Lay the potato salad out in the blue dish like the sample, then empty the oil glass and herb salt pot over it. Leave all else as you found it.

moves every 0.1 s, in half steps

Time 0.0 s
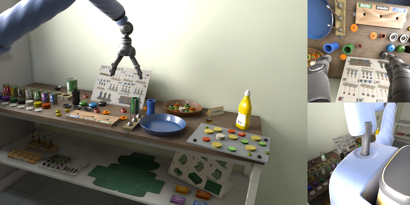C518 R464582630500600500404500529152t500408677i515590678m485590678e426466529

R496496499
B500499500
B499496501
B498491502
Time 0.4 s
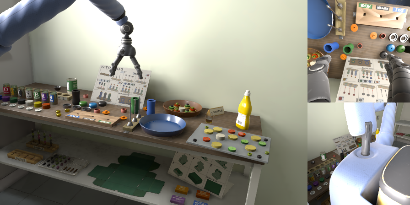C518 R464581630500600500404501529152t500408677i515590678m485590678e426466529

B496487503
R501498496 B495483504
B494478505
B494474506
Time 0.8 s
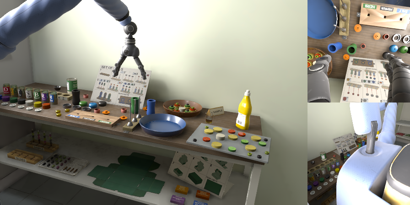C518 R470581628500600500404500528152t500408677i515590678m485590678e432466527

B493470506
B492467507
B490464508
B490461508
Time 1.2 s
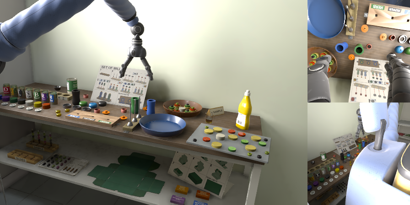C518 R480582626500600500403500526152t500408677i515590678m485590678e444466524

B489458509
B489456510
B488454510
B488452510
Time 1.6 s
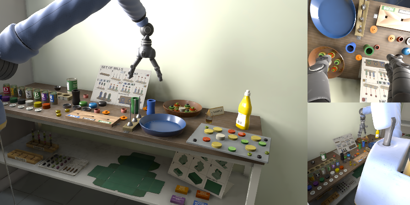C518 R494582622500600500403500523152t500408677i515590678m485590678e460466519

B488451511
B488451511
B487450511
B487450510
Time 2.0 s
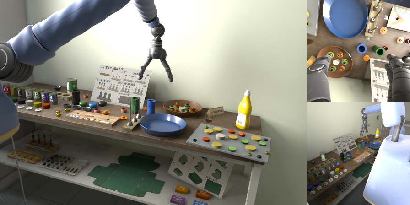C518 R509581619500600500402500520152t500408677i515590678m485590678e479466515

B488451510
B488452510
B488453511
B489455510
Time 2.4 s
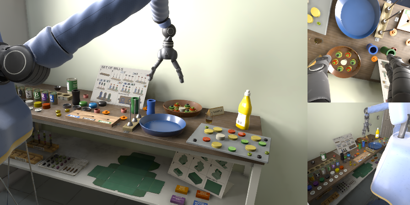C518 R524582617500600500401500517152t500408677i515590678m485590678e497466512

B489457509
B490460509
B491463508
B491466507
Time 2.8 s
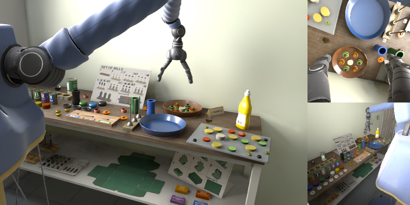C518 R536581615500600500401500515152t500408677i515590678m485590678e512466509

B492469507
B493472506
B494476505
B495481504
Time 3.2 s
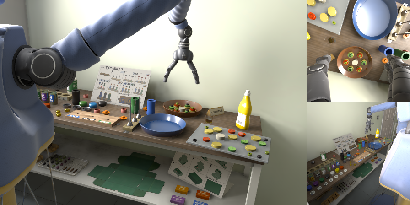C518 R545582614500600500401500513152t500408677i515590678m485590678e523466507

B496485504
B497490502
B498494501
hold
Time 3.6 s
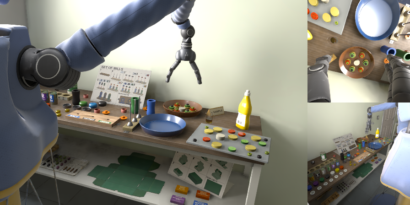C518 R547581613500600500401500512152t500408677i515590678m485590678e527466507

hold
hold
R507500485500502500500t500506500i500494500m500494500
R515506471t500512500i500488500m500488500
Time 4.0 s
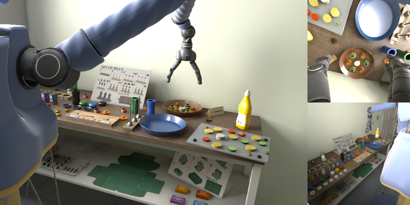C518 R549582611500600500401500513152t500412677i515586679m485586679e528467506

R525510455500504500500t500511500i500489500m500489500
R533514443500506500500t500509499i500490499m500490499
R541520429500510500500t500507499i500490499m500490499
R547522418500510500500t500506500i500489500m500489500
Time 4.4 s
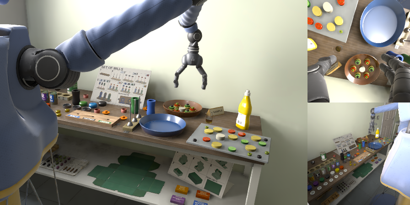C518 R556586599500600500402500518124t500425676i515571678m485571678e533471495

R554524410501510498500t500506500i500488500m500488500
R554526408500510500500t500507500i500488500m500488500e509508438
R554528408498512499500t500508500i500488500m500488500e501498444
R554522408499512497500t500508500i500488500m500488500e506510443
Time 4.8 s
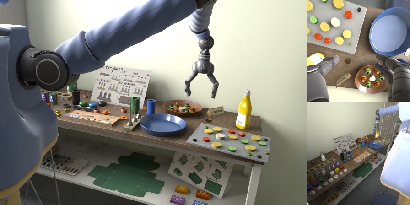C518 R568592580500600500403500526101t500433677i515557678m485557678e536474480

R554526408499510497500t500508500i500488500m500488500e514526437
R554528408498510499500t500509500i500488500m500488500e511526440
R554528408498512499500t500510500i500488500m500488500e509522446
R554530410498512499500t500510500i500488500m500488500e505520451
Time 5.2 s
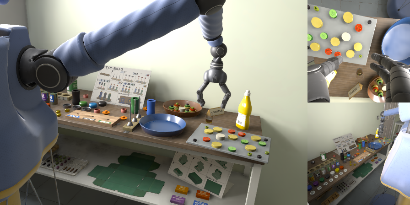C518 R580599561500600500406500534076t500444677i515542678m485542678e537478465

R551538413498512499500t500510500i500490500m500490500e505520458
R546550420499512497500t500511500i500495500m500495500
R539562437501512498500t500512500i500496500m500496500
R528570452500512500500t500512500i500498500m500498500
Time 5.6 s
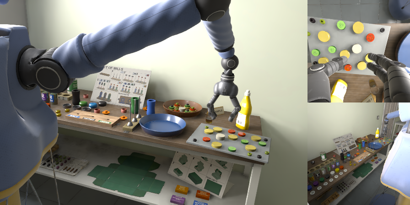C518 R590611545499600501409499542054t500458677i515535678m485535678e538483456

R515564471498508499500t500501500i500497500m500497500
R504548487499506497500t500501499i500497499m500497499
R499524496t500502500i500499500m500499500
R497508497t500505500i500499500m500499500
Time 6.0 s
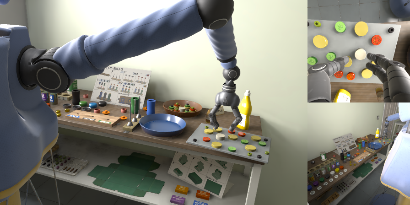C518 R591621543500600500411500545048t500462676i515532678m485532678e541488455

Rt500504500i500499500m500499500
Ri500501500m500501500
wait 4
R496494499
R497492497
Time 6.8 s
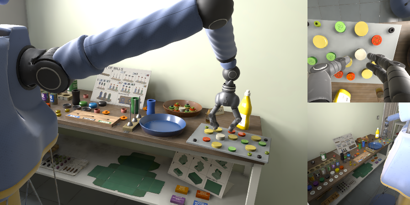C518 R591621543500600500411500545046t500464676i515533678m485533678e541488455

hold
hold
hold
R492518498
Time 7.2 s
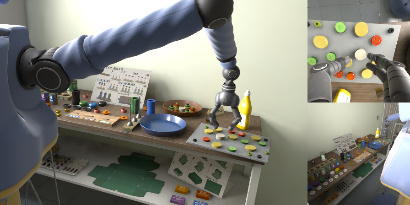C518 R591620543500600500411500545046t500464676i515533678m485533678e541488455

R490538497
R490548497
R495540496
R495522496
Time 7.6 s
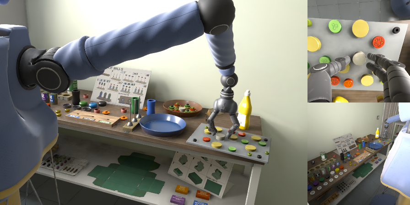C518 R590629542500600500411500545046t500464676i515533678m485533678e543492455

R497508497t500504500i500496500m500496500
R496500499
R498500499t500505500i500495500m500495500
Rt500504500i500496500m500496500
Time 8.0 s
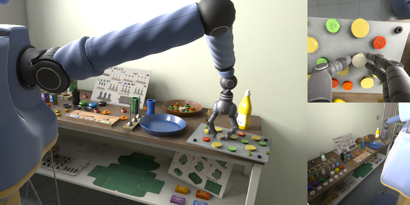C518 R590631542500600500411500545039t500468676i515529678m485530678e543493456

Rt500505500i500496500m500496500
Rt500499500i500496500m500501500
Rt500502500i500499500m500498500
Rt500503499m500498499
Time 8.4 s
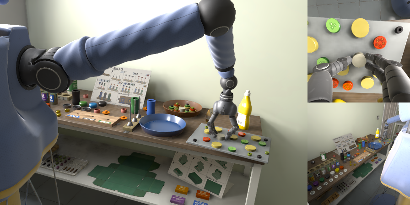C518 R590631542500600500411500545037t500469677i515527678m485529678e543493456

Rt500504499i500499499m500497499
R497494497i500498499
R497484497
R498470499
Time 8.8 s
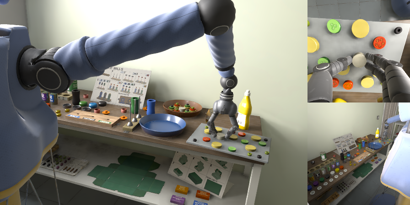C518 R590630542500600500411500545036t500470677i515527678m485528678e543493455

R498452499
R493438502500498500500
R469436511500496500500
R440446523499496502500
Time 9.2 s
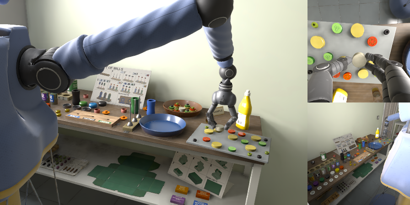C518 R586618544500600500410500544035t500470677i515527678m485528678e540487454

R418464533499496502500
R406480537500496500500
R401492540500494500500
R401496540
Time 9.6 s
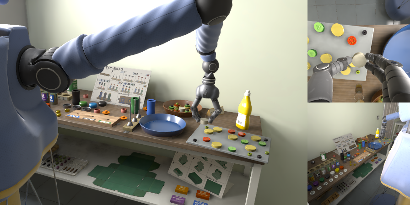C518 R567615552501600500409501540035t500470677i515527678m485528678e539485454

R399498539501496503500
R399498539501496503500e512516523
R399496539501494503500
R401496540
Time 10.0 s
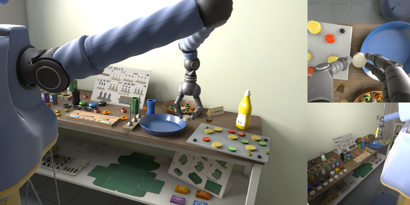C518 R546615561500600500407500537035t500470677i515527678m485528678e541488458

R401500540499496502500
R402504538499496502500
R411512537499494502500
R421518531
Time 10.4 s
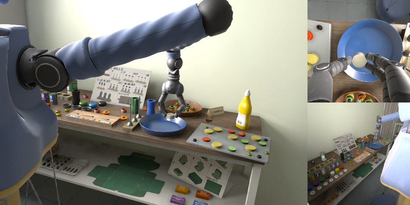C518 R527617569500600499406500534035t500470677i515527678m485528678e545494468

R443526522502496501500
R465528512
R484518503501498503500
R494508500
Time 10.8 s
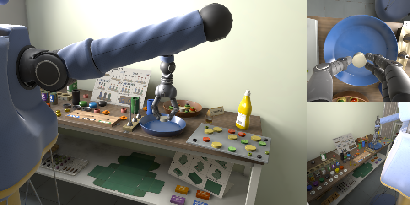C518 R521622572500600500406500533035t500470677i515527678m485528678e547499473

hold
hold
hold
R494512498501500498500
R492528498
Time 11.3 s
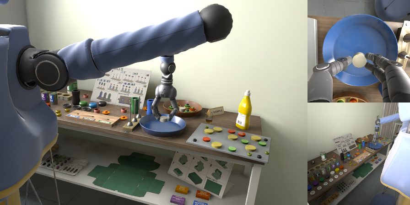C518 R520623572500600500406500533035t500470677i515527678m485528678e548500474

R490538497
R492534498
R494524498
R496512499m500498500
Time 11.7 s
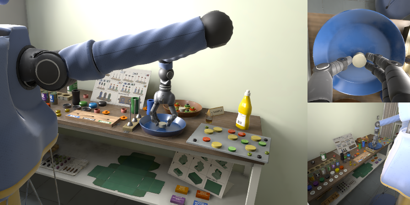C518 R519631572500600500406500533035t500470677i515527678m485528678e549505476

R496504499t500501500i500499500m500499500
R497502497t500499500i500501500m500501500
Rt500498500i500502500m500502500
Rt500498500i500502500m500502500
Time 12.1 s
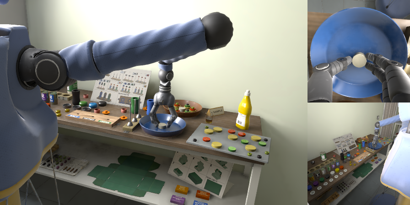C518 R519632571500600500406500533038t500469677i515528678m485530678e550506476

Ri500502500
Ri500502500
R498494499
R498484499
R498468499m500501500e494480494
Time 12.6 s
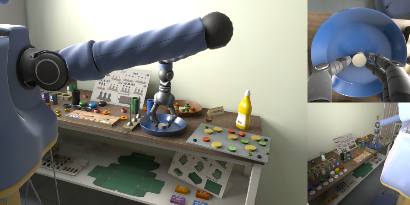C518 R519631572500600500406500533041t500468677i515531678m485531678e549505476

R498448499501498498500
R503434497t500496500i500504500m500504500e484456484
R524436484500500500500t500495500i500505500m500505500e471426474
R549446471m500504500e467422460
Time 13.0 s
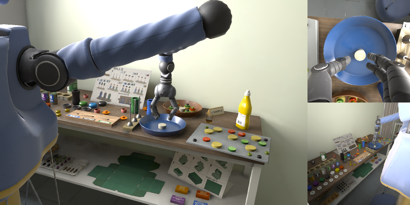C518 R521620570501600500405501532047t500465677i515534678m485534678e545494472

R572460460e475450448
R587478452e483472442
R597490447
R597494447
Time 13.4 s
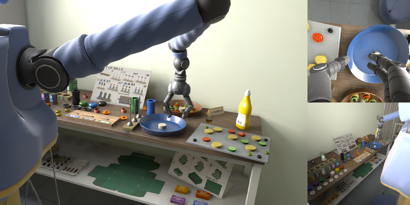C518 R539615561500600501405500532051t500463677i515536678m485536678e540484460

R592498447
R595496446
R593496446
R595496446
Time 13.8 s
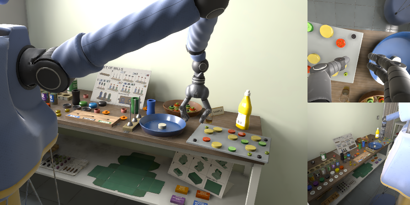C518 R559615550500600500405499532051t500463677i515536678m485536678e537480453

R594496448
R594496448
R594496448
R595496446
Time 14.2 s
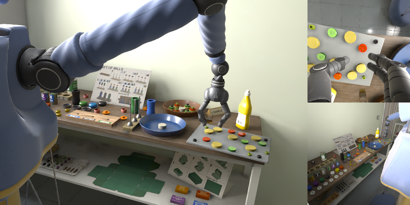C518 R580615539499600500405499532051t500463677i515536678m485536678e535479450

R595496446
R594498448
R592500447
R592502447
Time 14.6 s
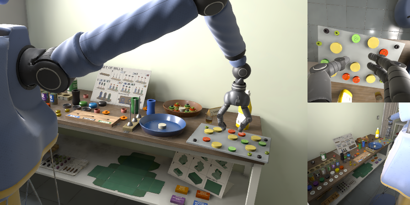C518 R600615528499600500405499532051t500463677i515536678m485536678e535479450

R587508450
R579516456
R559526466
R534532479
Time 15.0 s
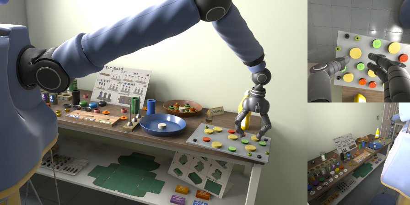C518 R617619519499600500405499532051t500463677i515536678m485536678e538484453

R514524490
R504510495
hold
hold
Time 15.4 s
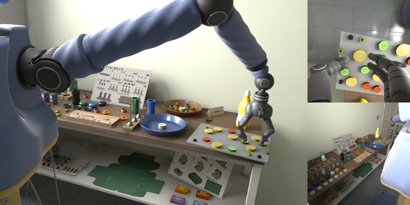C518 R619623517500600500405500532051t500463677i515536678m485536678e540486453

hold
R496516501
R496536499
R496542499
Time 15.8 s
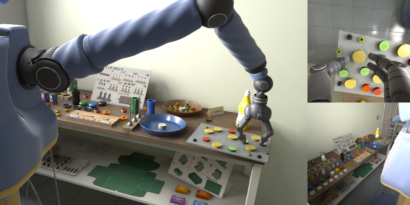C518 R619627517500600500405500532051t500463677i515536678m485536678e541488454

R499534497
R496520499
R496508499t500505500i500496500m500495500
R498500499i500495500
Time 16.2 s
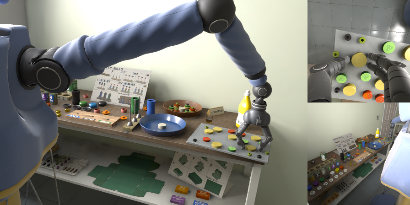C518 R619632517500600500405500532050t500464677i515535678m485535678e542491454

Rt500505500m500495500
R498502499t500505500i500495500m500495500
Rt500505500i500495500m500495500
Rt500501500i500495500m500499500
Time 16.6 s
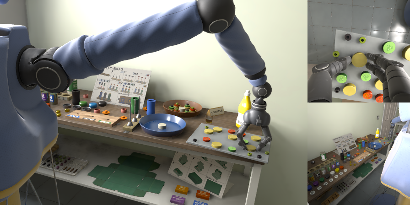C518 R619632517501600500405501532040t500468677i515529678m485531678e542491454

Rt500502500i500499500m500499500
Rt500504498i500499499m500497499
R499500497t500504499
R498498499t500505499i500498500
Ri500498500
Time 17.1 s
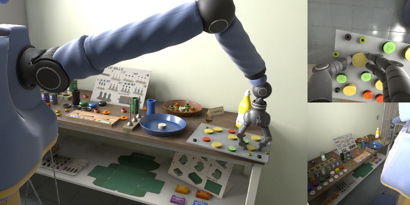C518 R619632517500600500405500532039t500469677i515529678m485531678e542491454

R496494499
R496484499
R498468499
R498448499
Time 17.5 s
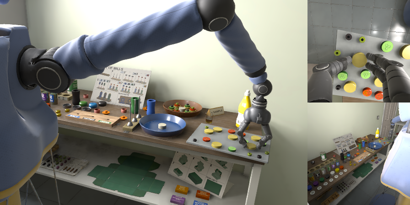C518 R619628518500600500405500532039t500469677i515530678m485531678e541490454

R493434502
R471434518
R446444537e487472507
R425464552
